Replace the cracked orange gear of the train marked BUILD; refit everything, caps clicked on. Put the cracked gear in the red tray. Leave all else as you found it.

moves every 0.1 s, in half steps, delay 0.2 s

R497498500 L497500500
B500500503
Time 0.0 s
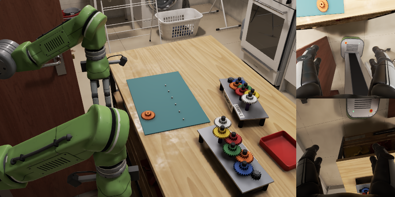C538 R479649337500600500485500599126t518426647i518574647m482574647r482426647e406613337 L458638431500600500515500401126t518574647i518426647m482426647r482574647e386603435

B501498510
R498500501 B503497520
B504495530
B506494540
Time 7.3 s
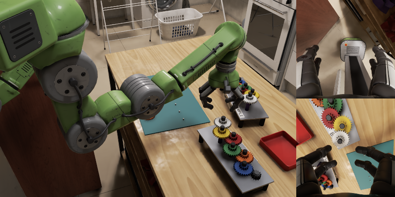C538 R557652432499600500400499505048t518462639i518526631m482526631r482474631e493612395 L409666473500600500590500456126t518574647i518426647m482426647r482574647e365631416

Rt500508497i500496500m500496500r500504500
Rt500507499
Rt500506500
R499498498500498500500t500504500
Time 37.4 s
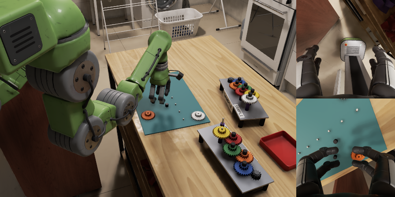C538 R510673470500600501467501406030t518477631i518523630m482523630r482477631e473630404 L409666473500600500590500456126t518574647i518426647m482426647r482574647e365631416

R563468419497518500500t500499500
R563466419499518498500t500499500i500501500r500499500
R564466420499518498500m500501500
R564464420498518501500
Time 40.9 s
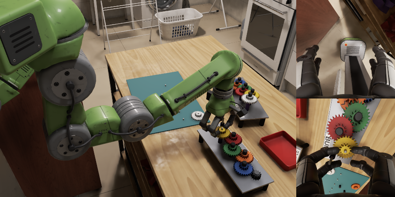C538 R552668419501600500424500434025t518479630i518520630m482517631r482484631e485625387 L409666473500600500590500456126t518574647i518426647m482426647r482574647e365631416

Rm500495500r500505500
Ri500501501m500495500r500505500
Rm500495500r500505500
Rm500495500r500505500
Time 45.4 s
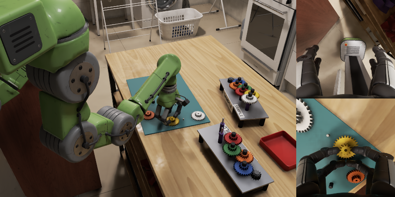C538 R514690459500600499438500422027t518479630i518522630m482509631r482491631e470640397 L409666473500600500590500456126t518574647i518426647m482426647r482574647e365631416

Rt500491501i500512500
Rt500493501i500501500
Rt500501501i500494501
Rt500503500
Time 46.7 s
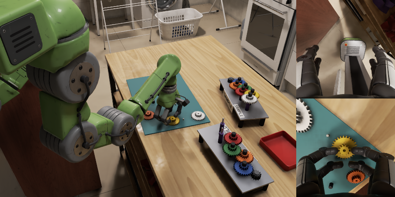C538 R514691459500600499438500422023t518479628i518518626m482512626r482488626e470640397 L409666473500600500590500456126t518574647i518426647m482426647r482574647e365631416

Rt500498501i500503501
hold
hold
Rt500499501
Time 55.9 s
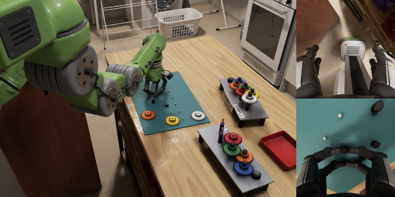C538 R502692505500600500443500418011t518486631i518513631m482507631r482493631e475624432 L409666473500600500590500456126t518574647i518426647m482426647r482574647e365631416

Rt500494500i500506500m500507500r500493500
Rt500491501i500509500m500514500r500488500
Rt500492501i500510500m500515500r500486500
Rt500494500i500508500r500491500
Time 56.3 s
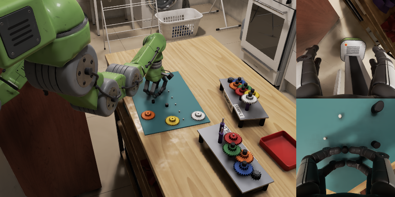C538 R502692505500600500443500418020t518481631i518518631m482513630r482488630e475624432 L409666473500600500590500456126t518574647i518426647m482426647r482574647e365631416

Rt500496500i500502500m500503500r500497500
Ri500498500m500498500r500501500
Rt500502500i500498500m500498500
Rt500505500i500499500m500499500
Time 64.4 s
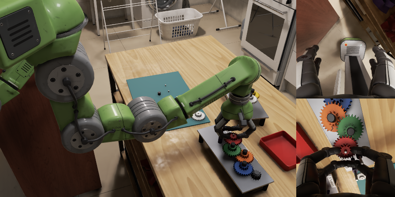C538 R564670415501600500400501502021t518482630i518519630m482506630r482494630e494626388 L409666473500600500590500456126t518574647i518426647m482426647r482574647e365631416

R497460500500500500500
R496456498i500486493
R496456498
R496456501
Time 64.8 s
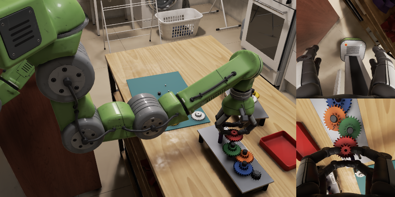C538 R564663415500600500400500502020t518482631i518519631m482506630r482494630e494622388 L409666473500600500590500456126t518574647i518426647m482426647r482574647e365631416

R493462511500496500500
R489468524500492500500
R480480542498480501500
R474490557500470500500
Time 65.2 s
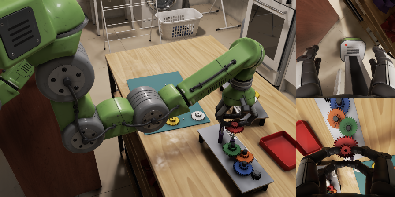C538 R563656417500600500400500499020t518482631i518519631m482506630r482494630e495617389 L409666473500600500590500456126t518574647i518426647m482426647r482574647e365631416

R470496568500464500500
R469498571500462500500
R468502572500462500500
R466506573501464502500
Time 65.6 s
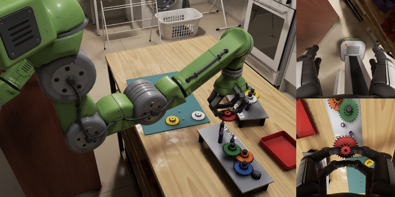C538 R557655430500600499403500475020t518482631i518519630m482506630r482494630e493615395 L409666473500600500590500456126t518574647i518426647m482426647r482574647e365631416

R466514573503464500500
R466522573502462499500
R466530573502462499500
R467534575502462499500
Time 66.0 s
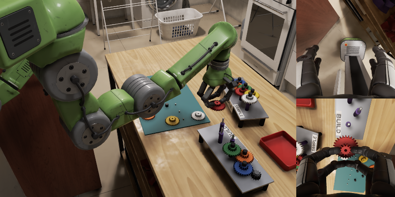C538 R551658446500600500413500450020t518482631i518519630m482506630r482494630e492616401 L409666473500600500590500456126t518574647i518426647m482426647r482574647e365631416

R468538572502464499500
R468540572502464499500
R466542573502462499500
R467544575503462500500
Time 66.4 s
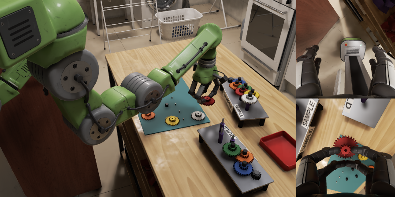C538 R545666461500600499430499429020t518482631i518519630m482506630r482494630e491619409 L409666473500600500590500456126t518574647i518426647m482426647r482574647e365631416

R468544572503464500500
R468544569502464499500
R470546565502464499500
R475548558502466499500
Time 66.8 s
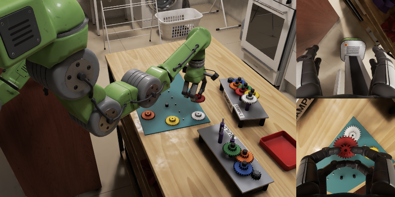C538 R538676477500600499452499413020t518482631i518519630m482506630r482494630e490620417 L409666473500600500590500456126t518574647i518426647m482426647r482574647e365631416

R483548539503478500500
R489548522
R495542507
R498530501t500506497i500489495m500491495r500509495
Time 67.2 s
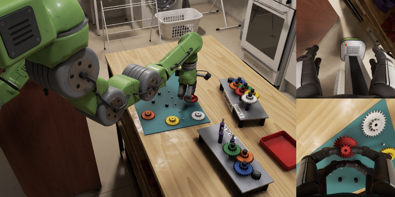C538 R534686486499600499467499406020t518482631i518519630m482506630r482494630e490621423 L409666473500600500590500456126t518574647i518426647m482426647r482574647e365631416

R500516497t500502499i500496499m500497499r500503499
Rt500499500i500501500m500501500r500499500e497484500
Re500486500
Rt500498500i500502500m500502500r500498500
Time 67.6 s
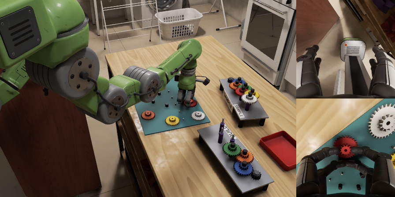C538 R534690486499600500467500406022t518482631i518520631m482506630r482494630e490622424 L409666473500600500590500456126t518574647i518426647m482426647r482574647e365631416

R499500498t500498500i500502500m500502500r500498500
Rt500494500i500506500m500507500r500493500
Rt500489500i500512500m500517500r500483500
Rt500489501i500513500
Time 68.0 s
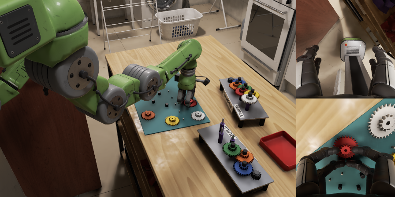C538 R534690486500600500466500406026t518479630i518522630m482509630r482491630e490621424 L409666473500600500590500456126t518574647i518426647m482426647r482574647e365631416

Rt500491501i500512500
Rt500493501i500501500
Rt500500501i500495500
Rt500503500
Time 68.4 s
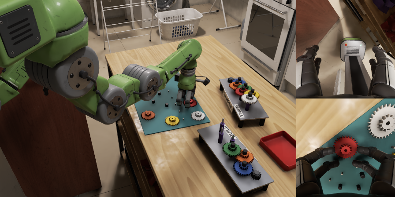C538 R534690486500600500466500406049t518468630i518534630m482524630r482476630e490621424 L409666473500600500590500456126t518574647i518426647m482426647r482574647e365631416

Ri500499500
Rt500499501
Rt500500501i500496499m500495499r500505499
Rt500505498i500488496m500490496r500510496
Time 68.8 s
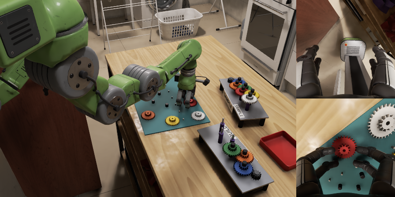C538 R534690486500600500466500406044t518471630i518532631m482525630r482475630e490621424 L409666473500600500590500456126t518574647i518426647m482426647r482574647e365631416

Rt500508497i500484494m500485494r500515494
Ri500486495
Rt500500502i500503503m500509504r500491504
Ri500507505r500487505
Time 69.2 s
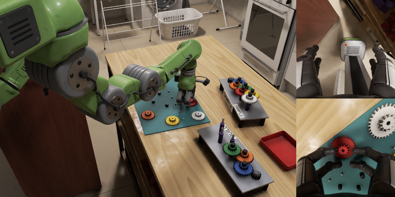C538 R534691486500600500466500406025t518477628i518518626m482512625r482488625e490621424 L409666473500600500590500456126t518574647i518426647m482426647r482574647e365631416

Ri500508505m500513505
hold
Ri500502500
Rt500499500i500501500
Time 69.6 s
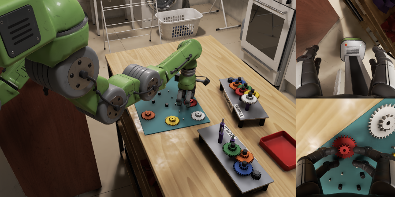C538 R534690486500600500466500406034t518475631i518525630m482525631r482475630e490621424 L409666473500600500590500456126t518574647i518426647m482426647r482574647e365631416

Rt500499501i500501500
hold
Rt500499501
R500500497
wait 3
R498480497t500497500i500502500m500502500r500498500
R498460494t500498500m500501500
R505442478499502498500t500499500i500501500
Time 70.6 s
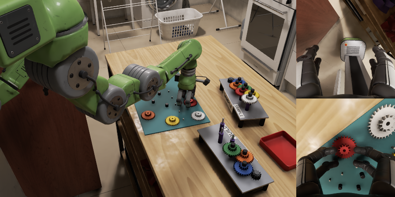C538 R534690486500600500466500406035t518474631i518525630m482525631r482475630e490620423 L409666473500600500590500456126t518574647i518426647m482426647r482574647e365631416

R511438456499506498500t500502500r500500501
R518438429500510500500t500504499i500496499m500496499r500504499 L498498497
R521442411500512500500t500503500i500498500m500498500r500502500
R525444403498514501500t500501499m500498499r500502499
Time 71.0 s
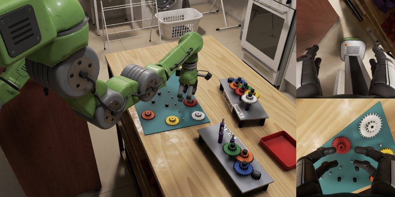C538 R536679480501600500464501407037t518473631i518527630m482526631r482474631e488620417 L409666473500600500590500456126t518574647i518426647m482426647r482574647e365631416

R527446402498514501500t500503498i500495498m500495498r500505498
R528450401498514501500t500503500i500497500m500498500r500503500
R527454399497514502500t500501500i500497499m500497499r500503499
R527456399497514502500t500500501i500500501m500500501r500500501
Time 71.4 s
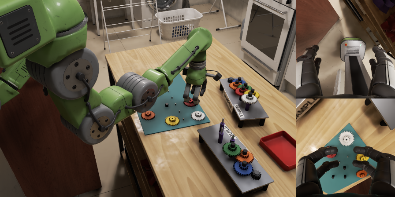C538 R541667461501600501455502411030t518477629i518523629m482522629r482478629e487619405 L409666473500600500590500456126t518574647i518426647m482426647r482574647e365631416

R527458396498514501500t500499501
R529466392497514500500t500502499i500496499m500497499r500503499
R528474391497514500500t500502500i500499501m500499501r500501501
R530486389497514502500i500498500m500498500r500502500
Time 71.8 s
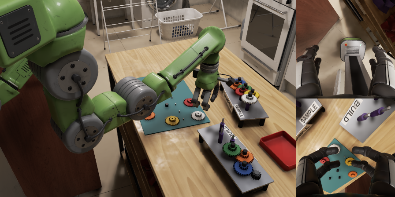C538 R547659440500600502446502416028t518478631i518522630m482521630r482479630e486616395 L409666473500600500590500456126t518574647i518426647m482426647r482574647e365631416

R530498389498516501500t500505499i500494498m500494498r500506498e504506461
R529510395498514501500t500500501i500499500m500499500r500501500e504516463
R525518403497514500500t500503499i500495498m500495498r500505498
R520516423497510500500t500499501i500502502m500502502r500497502
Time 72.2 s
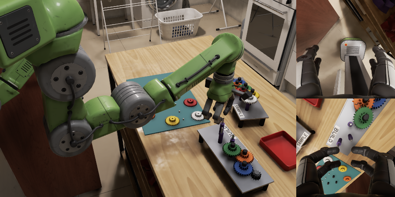C538 R554657418500600501438501422020t518481630i518518629m482517629r482483629e486616386 L409666473500600500590500456126t518574647i518426647m482426647r482574647e365631416

R512514447497506500500
R506508472500504500500r500497502
R500502490
Rm500501500
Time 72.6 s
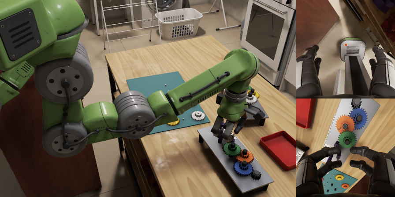C538 R558660404500600500433500426021t518481630i518518630m482518630r482481630e487618382 L409666472500600500590500456126t518574647i518426647m482426647r482574647e365631416

hold
hold
hold
hold
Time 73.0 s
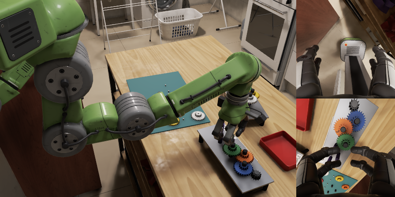C538 R558661403500600500433500426022t518481631i518519631m482519631r482481631e487618382 L409666473500600500590500456126t518574647i518426647m482426647r482574647e365631416

R497496500
hold
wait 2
R496516498
R496534498
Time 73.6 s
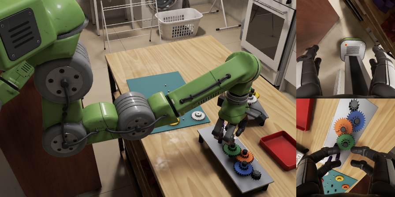C538 R558660403500600500433500426022t518481631i518519631m482519631r482481631e487618382 L409666473500600500590500456126t518574647i518426647m482426647r482574647e365631416

R498540497
R499536498t500503500i500497500m500497500r500503500
R497524500499500498500t500505500i500495500m500495500r500505500
R497512500t500505500i500495500m500495500r500505500
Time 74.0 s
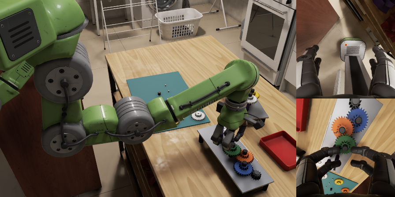C538 R558668403500600500433500426021t518481631i518518631m482519631r482481631e486623382 L409666473500600500590500456126t518574647i518426647m482426647r482574647e365631416

Rt500504500i500495500m500495500r500505500
Rt500503500i500495500m500495500r500505500
Rt500497500i500495500m500495500r500505500
Rt500497500i500501500m500495500r500505500
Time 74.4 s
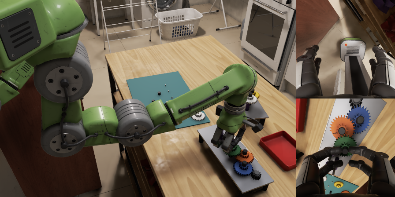C538 R558669403500600500432500426011t518486631i518513631m482513631r482487631e485624382 L409666473500600500590500456126t518574647i518426647m482426647r482574647e365631416

Ri500501500m500495500r500505500
Rm500495500r500505500
Rt500502500i500498500m500498499r500502499
Rt500505498i500493497m500495496r500505496
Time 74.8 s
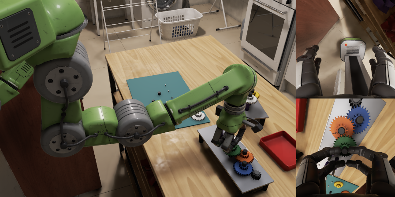C538 R558669403500600500432500426013t518484630i518513630m482507631r482493631e485624382 L409666473500600500590500456126t518574647i518426647m482426647r482574647e365631416

Rt500508496i500488494m500491493r500509493
Rt500508496i500488493m500490493r500510493
Rt500508497i500487494m500489494r500511494
Ri500488494
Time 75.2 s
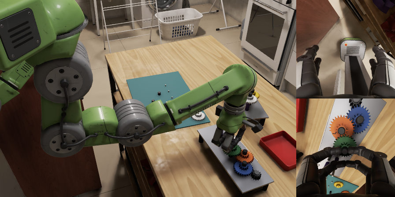C538 R558670403500600500432500426008t518487629i518511629m482506629r482494629e485624382 L409666473500600500590500456126t518574647i518426647m482426647r482574647e365631416

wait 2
R499496498
R499492498
R499488498
R497482500
R497470500
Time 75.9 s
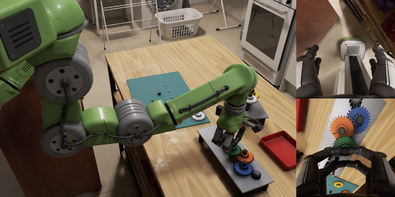C538 R558669403500600500433500426008t518487631i518511631m482506630r482494630e485623382 L409666473500600500590500456126t518574647i518426647m482426647r482574647e365631416

R497460500
R496462498
R497464500
R499476498
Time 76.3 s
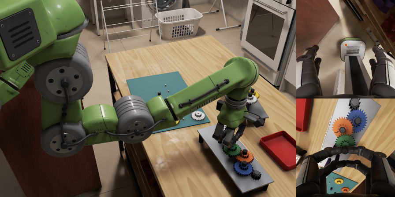C538 R558662403501600500433500426007t518487630i518511630m482506630r482494630e486620382 L409666473500600500590500456126t518574647i518426647m482426647r482574647e365631416

hold
hold
R497498500
R494498502
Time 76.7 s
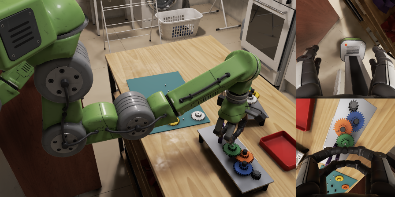C538 R558660403500600500433500426007t518487630i518511630m482506630r482494630e486618382 L409666473500600500590500456126t518574647i518426647m482426647r482574647e365631416

R484492515500494500500t500506496i500490495m500492495r500509495
R472488532500488500500i500491496m500493496r500508496
R452484556500482500500t500505497i500492496r500507496e478506515 Le500498500
R436484574500476500500m500494496r500506496
R429494585500472500500t500504498i500493497m500494497
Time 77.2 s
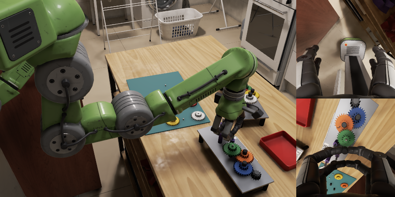C538 R554658408500600500437500423008t518487630i518511630m482506630r482494630e483618384 L409666473500600500590500456126t518574647i518426647m482426647r482574647e365631416

R426504587501472502500r500506497
R426516587501472502500m500495497
R428522586501472502500r500505497
R429528585501472502500
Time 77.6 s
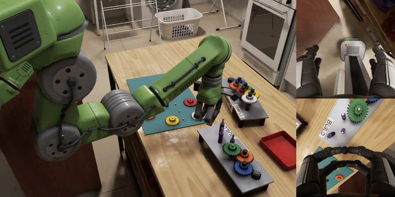C538 R540658426501600500453500412008t518487630i518511631m482506630r482494630e476620388 L409666473500600500590500456126t518574647i518426647m482426647r482574647e365631416

R429530585501472502500
R429530585501472502500
R429528585501472502500
R429528585501472502500
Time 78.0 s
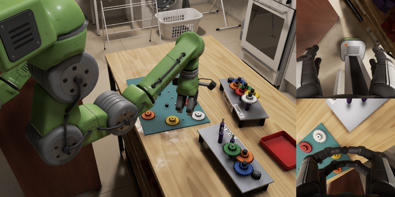C538 R525664443500600499472499404008t518487630i518511631m482506630r482494630e472624393 L409666473500600500590500456126t518574647i518426647m482426647r482574647e365631416

R431528586503472500500
R431528586503472500500
R429528585503472500500
R429528585503472500500
